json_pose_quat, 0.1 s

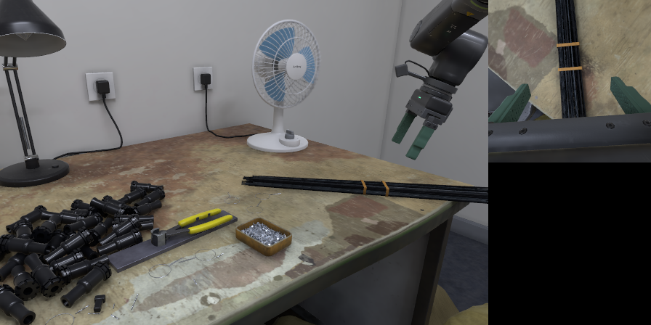R 82 -536 120, 34 -2 -94, -5 -100 1, 110. Camera 376 268 347, 8 -94 -33, -100 -9 1
{"arm": {"position": [0.082, -0.536, 0.120], "rotation": [0.007, 0.984, -0.022, 0.175], "gripper": 0.110}}

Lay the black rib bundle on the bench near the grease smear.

{"arm": {"position": [0.082, -0.536, 0.122], "rotation": [0.005, 0.984, -0.023, 0.175]}}
